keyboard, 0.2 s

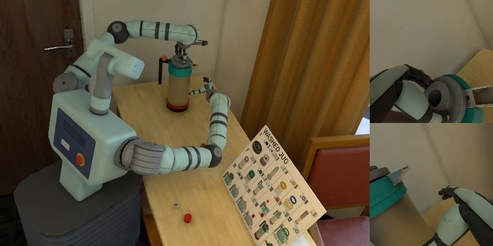R 133 1129 1527, -82 32 47, 50 0 87, 81, tips 13 -31 89, 18 110 90, 3 110 91. L 59 1006 1572, 0 100 0, 32 0 -95, 52, tips 13 -7 104, 18 -72 105, 3 -72 105. Base. Camera 1290, 5 67 74, 100 -7 0

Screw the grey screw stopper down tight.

R> s1 L> f3 s1 e20 x4 thumb 0 2 1 middle -1 0 0
